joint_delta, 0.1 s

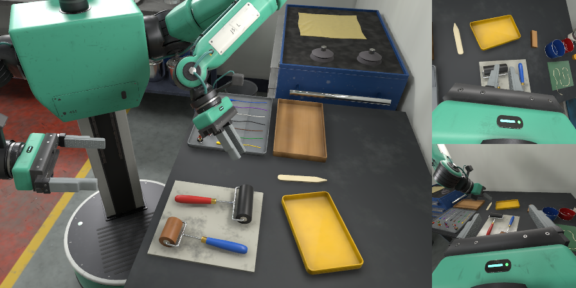R joints 55 44 -43 120 -84 41 -21, 544 -40 283, 25 95 -16, 97 -24 8, 110. L joints -42 138 44 135 67 -77 -45, 518 265 187, 58 33 -75, 65 -74 18, 22. Torso joints 601. Camera 1061 -14 723, -71 29 -64, 38 92 0

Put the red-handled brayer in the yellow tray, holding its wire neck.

R500500501501501500500500 L418553538465550483564500
